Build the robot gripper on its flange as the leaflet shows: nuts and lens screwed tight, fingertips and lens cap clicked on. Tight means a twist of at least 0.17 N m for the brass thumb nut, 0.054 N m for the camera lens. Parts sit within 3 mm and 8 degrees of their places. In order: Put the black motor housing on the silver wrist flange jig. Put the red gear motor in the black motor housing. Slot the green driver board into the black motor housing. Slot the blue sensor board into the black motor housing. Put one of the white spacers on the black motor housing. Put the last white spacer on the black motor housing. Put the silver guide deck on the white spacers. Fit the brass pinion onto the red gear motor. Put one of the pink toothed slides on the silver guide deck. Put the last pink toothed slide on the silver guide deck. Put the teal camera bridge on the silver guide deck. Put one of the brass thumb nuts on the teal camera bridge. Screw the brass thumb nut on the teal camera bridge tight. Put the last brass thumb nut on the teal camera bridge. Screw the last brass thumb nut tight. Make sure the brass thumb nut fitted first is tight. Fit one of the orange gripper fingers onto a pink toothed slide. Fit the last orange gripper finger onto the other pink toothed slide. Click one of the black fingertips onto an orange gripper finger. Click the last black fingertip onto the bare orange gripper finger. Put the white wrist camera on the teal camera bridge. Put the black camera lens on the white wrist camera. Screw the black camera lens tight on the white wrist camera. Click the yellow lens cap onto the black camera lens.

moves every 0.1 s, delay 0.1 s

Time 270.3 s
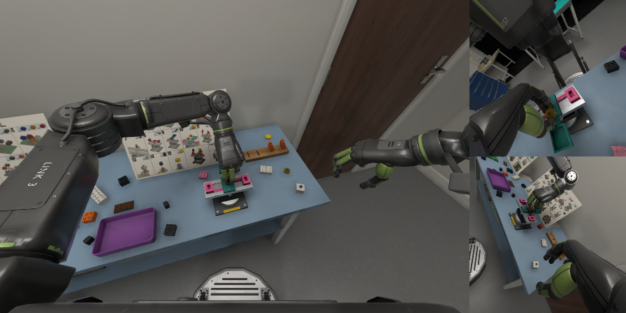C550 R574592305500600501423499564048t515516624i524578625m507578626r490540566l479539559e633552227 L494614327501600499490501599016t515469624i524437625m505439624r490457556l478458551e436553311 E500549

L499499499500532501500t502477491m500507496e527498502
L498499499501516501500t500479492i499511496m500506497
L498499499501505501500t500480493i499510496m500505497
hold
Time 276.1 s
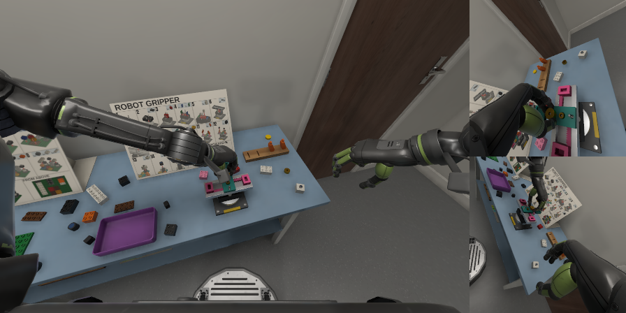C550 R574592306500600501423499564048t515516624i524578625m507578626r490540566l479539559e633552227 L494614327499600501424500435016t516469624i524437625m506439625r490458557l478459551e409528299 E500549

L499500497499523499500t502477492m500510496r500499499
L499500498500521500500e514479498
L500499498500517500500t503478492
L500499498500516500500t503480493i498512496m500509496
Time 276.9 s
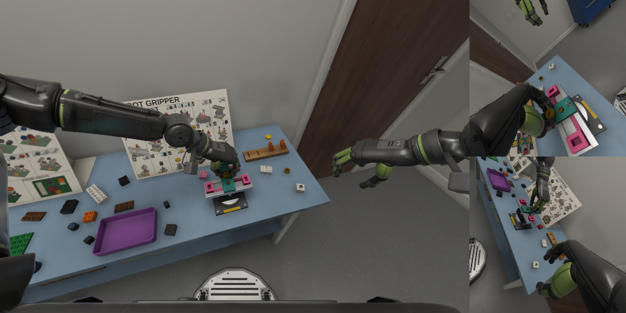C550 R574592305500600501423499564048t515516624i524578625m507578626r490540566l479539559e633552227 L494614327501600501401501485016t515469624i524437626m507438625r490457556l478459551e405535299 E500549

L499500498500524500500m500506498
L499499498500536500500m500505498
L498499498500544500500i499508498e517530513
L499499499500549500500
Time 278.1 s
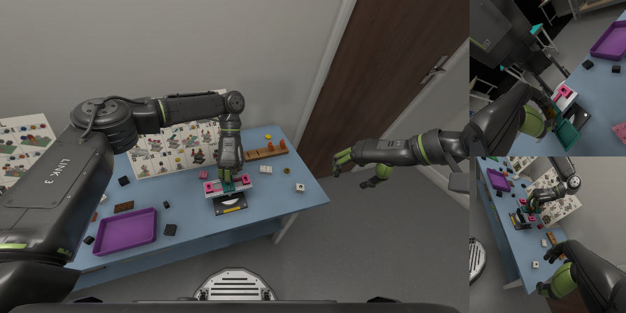C550 R574592305500600501423499564048t515516624i524578625m507578626r490540566l479539559e632552227 L494615327501600498519502598017t516470624i523437625m506439625r490457556l478459551e442553312 E500549

L498498500t502475491
Li498515495m500510496
hold
L498498499501492500500t501485496i499509498m500506498
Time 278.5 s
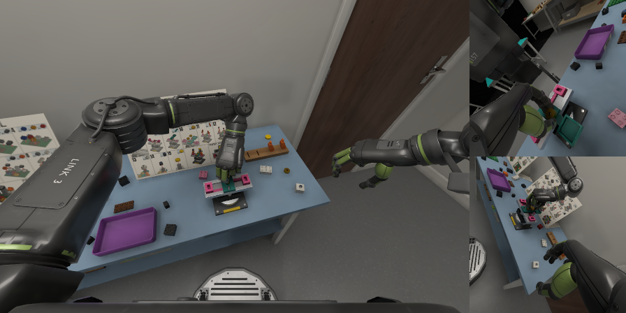C550 R574592305500600501423499564048t515516624i524578625m507578626r490540566l479539559e632552227 L494614327500600499528501596016t516469624i523437625m506439625r490457556l478459551e443552312 E500549

Re499500500 L498498499501471500500t500498499i499501499m500501499e480500499
L498498499500454500500t501502500i499498500m500499500
L498498499500447500500t501503500i499496500m500496500e456501494
L498499499500447500500t501504500i500495500m500496500
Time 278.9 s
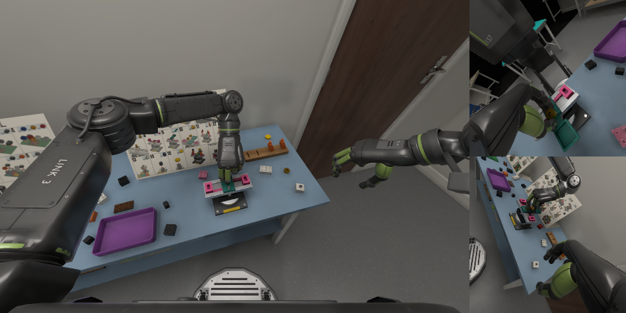C550 R574592305499600501423499564048t515516624i524578625m507578626r490540566l479539559e632552227 L494614327500600499480501598020t514471624i523436625m507437625r490457556l478459551e430553310 E500549

Re500500500 L498499498501447500500e452495487
L499500498501446500500t500501500i500498500m499499499
L499499498500446499500e457485481
L499499498500449499500t500501500m500498500r500502504l500501502
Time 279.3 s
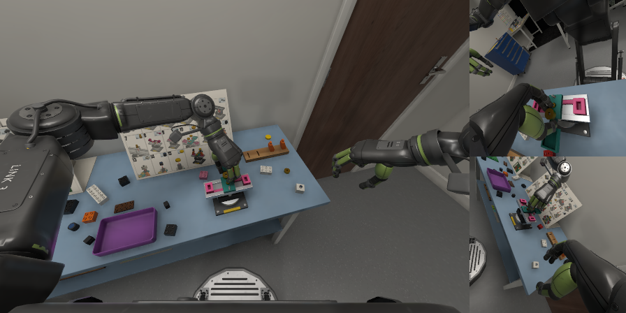C550 R574592305500600501423499564048t515516624i524578625m507578626r490540566l479539559e633552227 L494614327499600500422499562027t515474624i523432625m506434625r490457556l478459551e415551306 E500549

L500499498501454499500r500501504l501502505
L500499498501460499500i501500500r500501503e491468490
L500499499500467499500r500501506l500501503
L500498499500477499500l500500502e511462496
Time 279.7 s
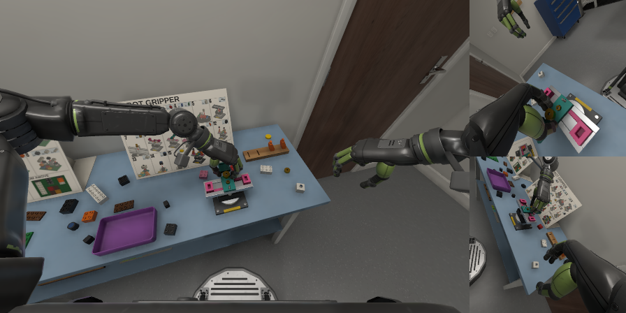C550 R574592306500600501423499564048t515516624i524578625m507578626r490540566l479539559e633552228 L494614327500600501400500492028t515475624i523432626m506432625r490459560l479461556e405536300 E500549

L499499498500483500500l500500502
L499499499501486500500r500500502
L499499499501486500500r500500502l500500502e525464497
L498499498500486500500e523474498
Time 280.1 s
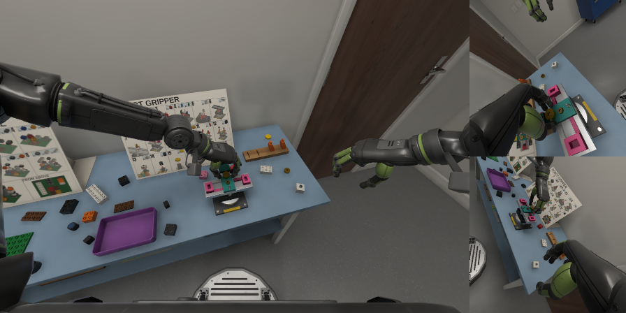C550 R574592306500600501423499564048t515516624i524578625m507578626r490540566l479539559e633552228 L494614327500600501406501467028t515475624i524432626m506432625r490460565l478461558e414520298 E500549

L499499498499486500500e507492499
L499500499499484500500l501500501
L499500499500475500500
L499499500501465500500
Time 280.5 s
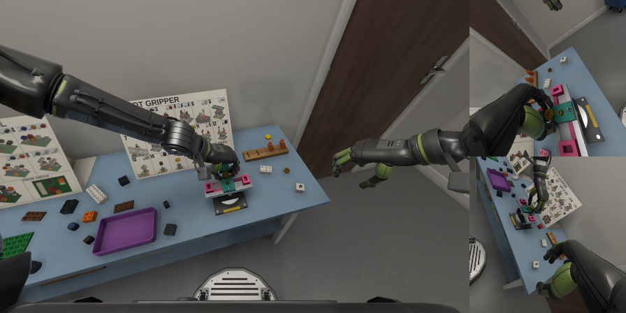C550 R574592306499600501423499564048t515516624i524578625m507578626r490540566l479539559e632552228 L493614326500600500416500446028t515475624i524432626m506432625r490460566l479461559e410525299 E500549

L499497501502458500500
L501497500501452500500e522516516
L502498499501448500500
L501499499501446501500e547506519
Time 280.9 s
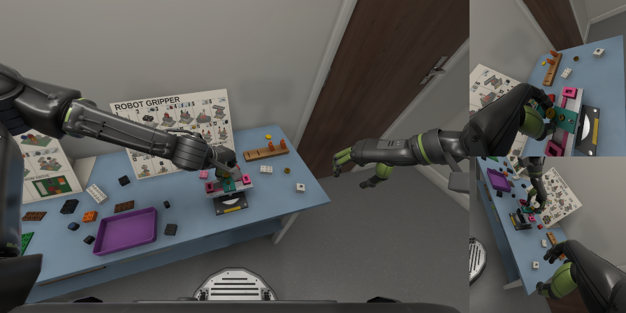C550 R574592306500600501423499564048t515516624i524578625m507578626r490540566l479539559e633552228 L494614327500600500466501406028t515475624i524432626m506432625r490460566l479461560e418534305 E500549

L499499499500447501500
L499499499500447501500e548507512
L499500498500449501500
L499500498500455501500e539505505
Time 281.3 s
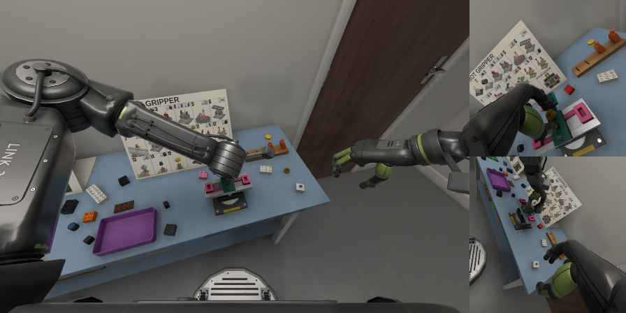C550 R574592306500600501424499564048t515516624i524578625m507578626r490540566l479539559e632552228 L494614327500600501535501406028t515475624i524432626m506432625r490460566l479461560e432536309 E500549

L500500498499467501500
L500499498499483501500
L499500498
hold
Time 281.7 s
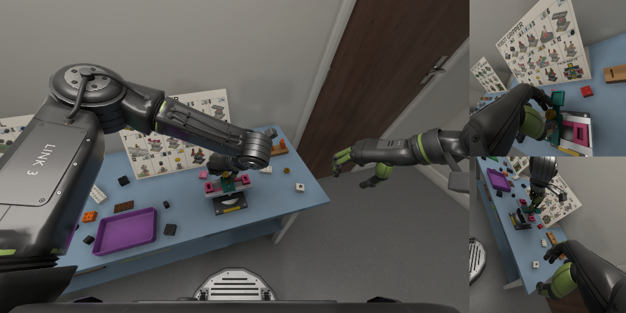C550 R574592306500600501423499564048t515516624i524578625m507578626r490540566l479539559e632552228 L494614326499600500576501435028t515475624i524432626m506432625r490460566l479461560e443538310 E500549

hold
hold
Lt500498500i500504500m500503500
Lt500496500i500506500m500505500
